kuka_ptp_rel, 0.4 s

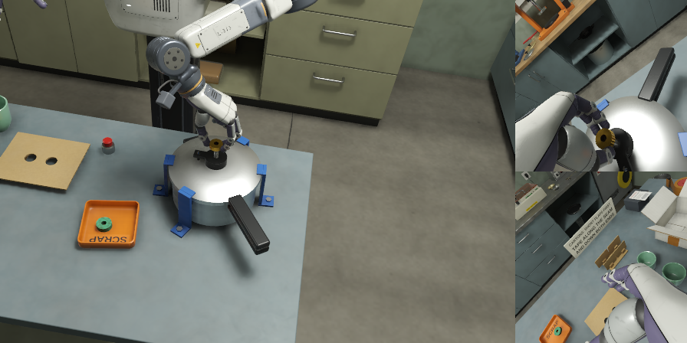R joints 108 57 -66 132 -105 99 -26, 483 -177 1155, 57 59 -58, 50 -80 -33, 96, tips 15 -12 123, 21 106 124, 4 106 125, -13 107 122, -28 104 102. L joints 120 31 -123 88 93 -104 137, 579 276 979, 0 0 -100, 2 -100 0, 22, tips 15 -29 124, 24 -66 125, 6 -66 125, -11 -42 56, -22 -42 51. Torso joints 599. Camera 1412 413 1777, -69 -3 -72, -14 99 9

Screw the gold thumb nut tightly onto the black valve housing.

R: PTP_REL {A1 -0.06, A2 0.08, A3 -0.01, A4 -0.02, A5 -0.03, A6 -0.08, A7 -0.08}
L: PTP_REL {A1 -1.74, A2 0.07, A3 -0.23, A4 0.46, A5 -0.98, A6 1.18, A7 1.20}
L: GRIP(7.6)
